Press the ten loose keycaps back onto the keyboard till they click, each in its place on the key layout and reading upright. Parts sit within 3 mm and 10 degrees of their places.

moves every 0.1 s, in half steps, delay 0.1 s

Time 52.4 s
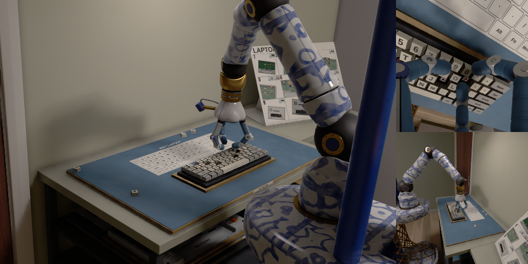C521 R532644606500600500570500572033t500475634i521512633m480512633e542530543

R534492577500530500500
R541496587500536500500t500500499e493542555
R543500592500538500500
R544500594500538500500
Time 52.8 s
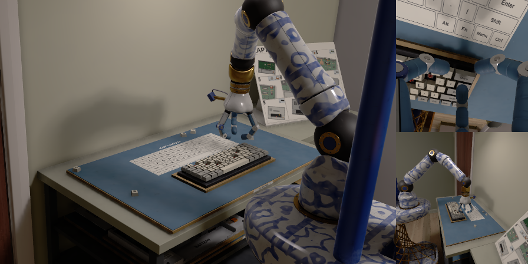C521 R540643623500600499585500552037t500474633i523513633m477513633e541537553

R544504594502538499500
R542510591503536501500
R536520576503530501500
R527530560503524501500
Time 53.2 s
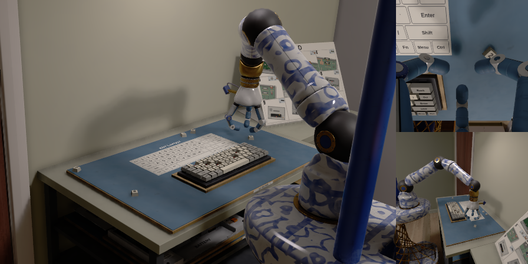C521 R550646645500600499597500524037t500474632i523513633m477513633e545552571

R517532541502516499500
R509528522502510499500
R504514509
R501504502
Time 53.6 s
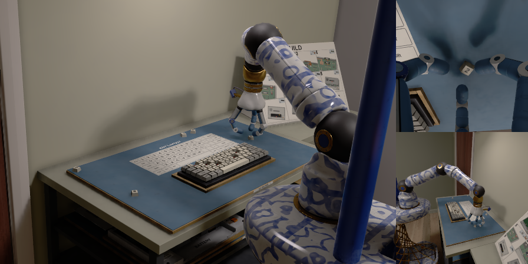C521 R553651651501600499599500516037t500474632i523513633m477513633e547559576

hold
R499500498
Rt500503500i497499500m503498500
R499510498500504500500t500509500i493496500m507496500
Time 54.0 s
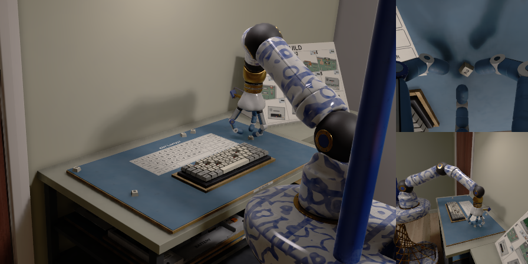C521 R553651651501600500599500516036t500474632i523513633m477513633e547559576

R500518500500506500500t500512500i490494500m510494500
R500516500t500500499i498499499m502499499
R500508500501502502500t500499499i498499498m502499498
Rt500501500i496498500m504498500
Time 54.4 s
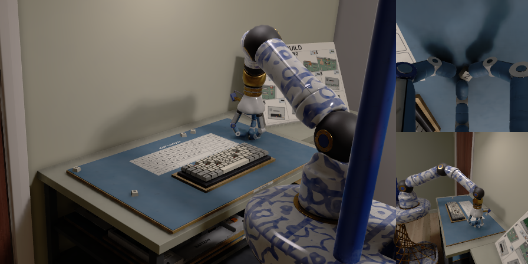C521 R552654651500600499599500513022t500481632i516510632m484509632e547560576

Rt500503501i497498501m503498501
Rt500504501i497498501m503498501
Rt500499500i499500499m501500499
Rt500500499i498499498m502499498
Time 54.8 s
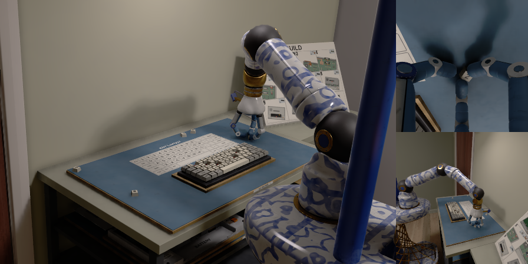C521 R552654651500600500599500513017t500484633i515508633m486508633e547560576

hold
hold
hold
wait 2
R500488500
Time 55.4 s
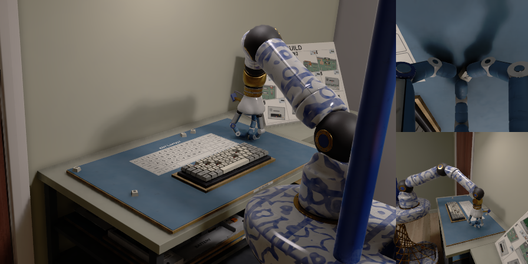C521 R552654651500600500599500513017t500483632i515507632m486507632e547560576

R499472498
R495458489500498500500
R488454477500494500500
R474458459499488498500
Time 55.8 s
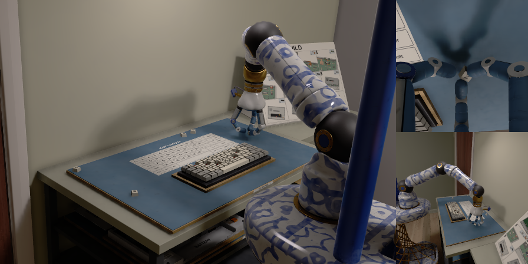C521 R552648649500600500599500514017t500483632i515507632m486507632e546555573

R461468438497482499500
R449480420498478501500
R443492405500476500500e467448427
R438498398499474498500
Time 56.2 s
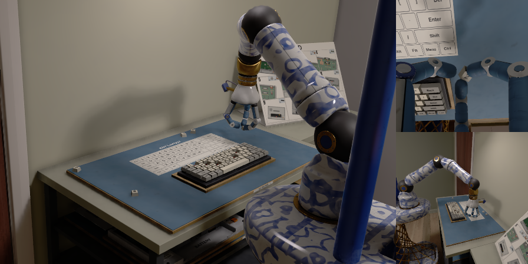C521 R544642637500600500597500526017t500483632i515507632m486507632e542546563

R436498399497472499500
R438500400498472501500
R438500400500474500500
R437500401499474498500
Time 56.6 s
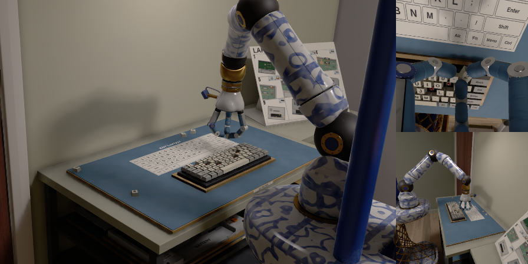C521 R530642615500600500589500545017t500483632i515507632m486507632e538535547

R436500399497472499500
R438502400497472499500
R439502402498474501500
R447508416498478501500
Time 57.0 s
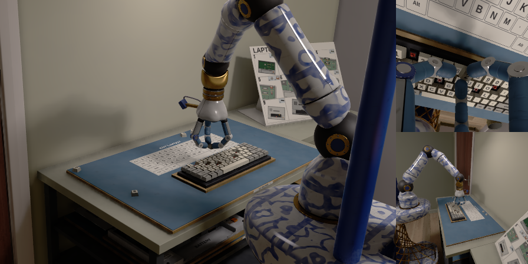C521 R517642593501600500578499563017t500483632i515507632m486507632e537529532

R459512435498482501500
R474512459498488501500
R486510478500494500500
R494506492
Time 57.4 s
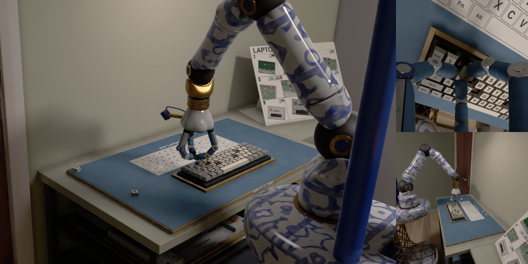C521 R507644577500600500568500573017t500483632i515507632m486507632e536527524

hold
hold
hold
R500500500
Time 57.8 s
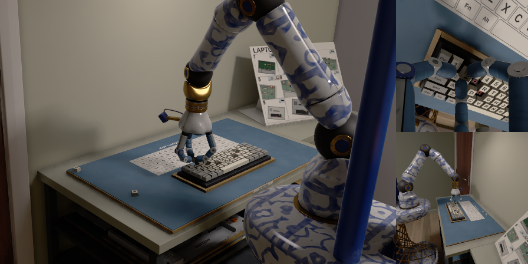C521 R507645577500600500568500573017t500483632i515507632m486507632e536527524

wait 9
R500504500
R500508500
R503510501
R502510499
R500508500
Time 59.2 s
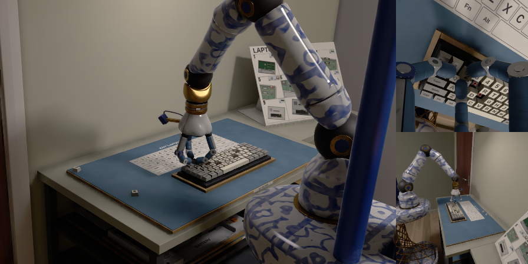C521 R507647577500600500568500573017t500483632i515507632m486507632e535528525

R500504500
R500502500
hold
hold
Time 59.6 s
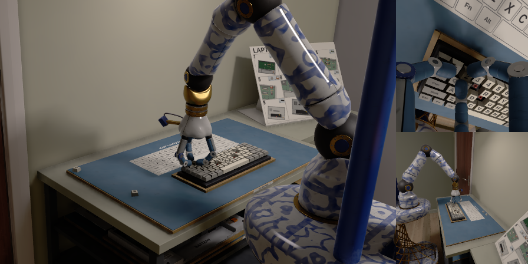C521 R507648577500600500568500573017t500483632i515507632m486507632e535528525

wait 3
Ri498500499m502500499
Rt500499500i499501499m501501499
Rt500498501i501502500m499502500
Ri502502500m498502500
Rt500498501
hold
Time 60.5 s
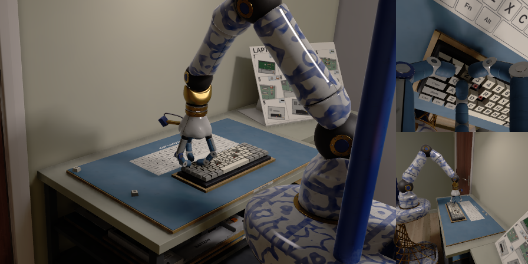C521 R507648577500600500568500573021t500481633i516509632m484509632e535528525

hold
R504494505t500502500i499500500m501500500
R508490508498502501500t500506500i496498500m504498500
R508492508
Rt500505500i496498500m504497500
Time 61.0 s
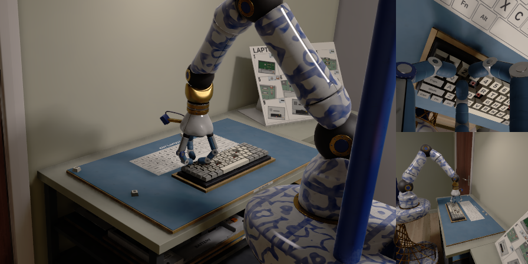C521 R508646578500600499568501573017t500484633i515509632m486508632e536528526

R501500502t500504500i496497500m504497500
R500504500t500504500i496497500m504498500
R500510500t500505500i496497500m504498500
R500516500t500505500i496498500m504498500
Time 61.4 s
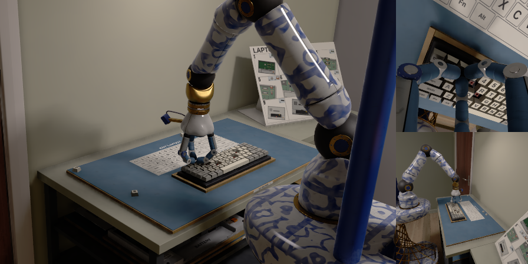C521 R508647578500600499569501573005t500490633i509505632m491505633e535528527

R500520500t500505500i496498500m504497500
R500524500t500504500i496498500m504498500
R500524500
Rm504498501
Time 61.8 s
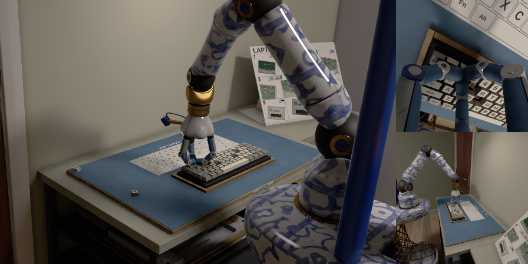C521 R508648578500600500569501573000t500494632i508505632m492505632e535528527

R503524501
hold
R500522500t500495501i502501501m498501501
R500506500t500488501i508505501m492504501
R500488500499498498500t500480501i514509501m485509501
R498478494499490498500t500476500i519512500m480512500
R491478489500478500500t500487500i511506500m489507500
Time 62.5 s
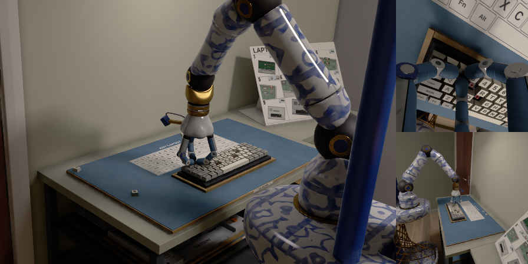C521 R508647578500600499568500573017t500482633i514508632m486508632e536528526

R479484481500458500500t500498500i504502500m497502500
R471488471500438500500
R462492462500420500500t500504500i498499500
R455498456501408502500t500502500e502496488
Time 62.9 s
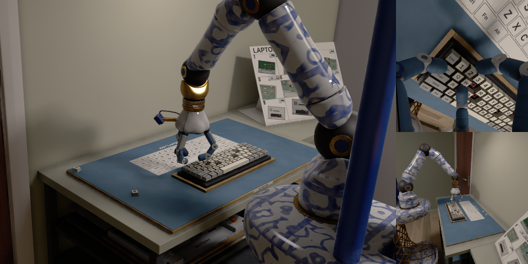C521 R504643574501600499543500591040t500471633i524514632m476514632e538526525

R452500453501402502500
R453500450500400500500
R454500452500400500500
R452500453500402500500
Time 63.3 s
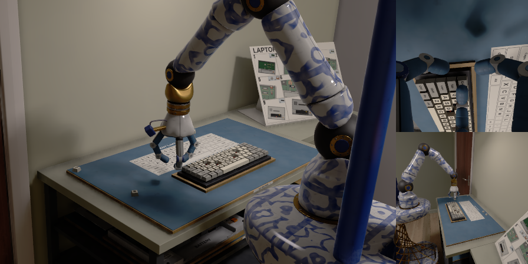C521 R494643564500600500470500596037t500473633i523513632m477514632e538525523

R452500453500402500500
R454500452500400500500
R454502452498400501500
R455508454498404501500
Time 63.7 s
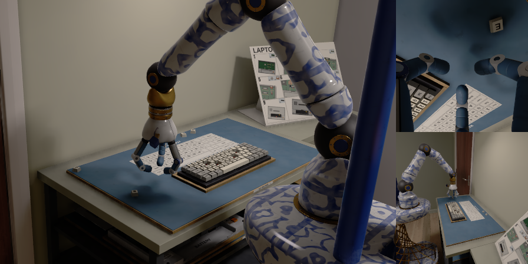C521 R484643553501600500412500548037t500473633i523513632m477514632e537526523

R460520461500418500500
R470532469500436500500
R481532480500458500500
R489524489500478500500
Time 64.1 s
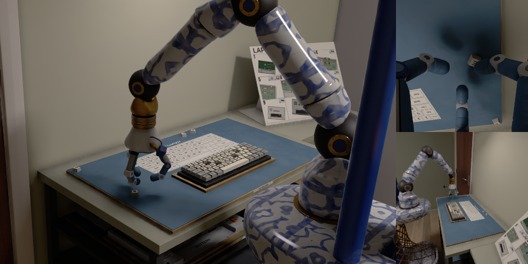C521 R474648544501600500401501484037t500473633i523513632m477514632e531531525

R496514495498490501500
hold
hold
hold
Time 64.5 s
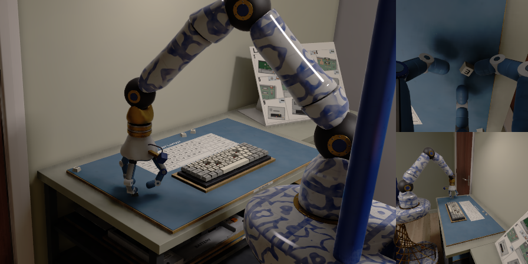C521 R473651543501600499403501477037t500473633i523513632m477514632e530532526

R499510498501500502500t500502500i498499500m502499500
R497518499t500508500i493496500m507496500
R498516501t500511500i490494500m510494500
R500508500t500507500i494496500m507496500
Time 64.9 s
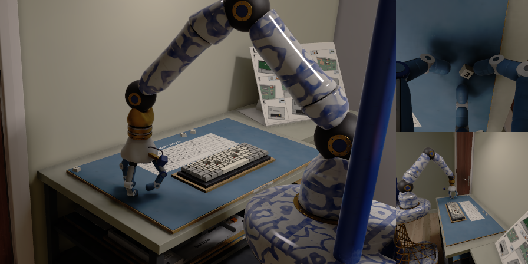C521 R473653543500600499403500477032t500476633i521512632m479512632e529533526

Rt500499499i499499499m501499499
R500500500t500498500i499499500m501499500
Rt500502500i497499500m503498500
hold
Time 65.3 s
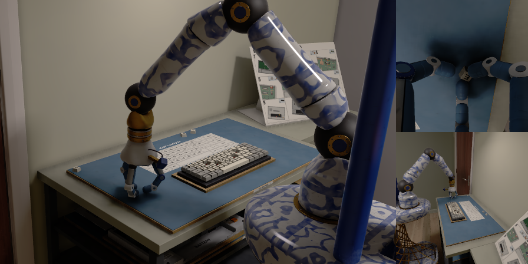C521 R473654543500600499403500477020t500481632i515509632m485509632e529534526

Rt500502500i500500501m501500500
Rt500500499i498499498m502500498
Ri498499498
hold
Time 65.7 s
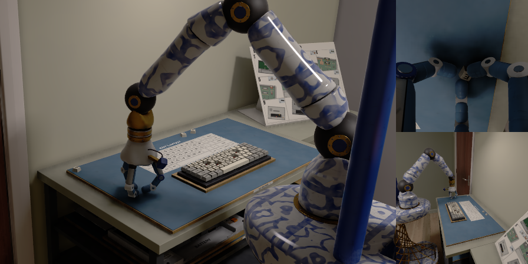C521 R473654543500600499403500477017t500484632i514508633m486508632e529534526

hold
Ri498500499
hold
hold
R500488500
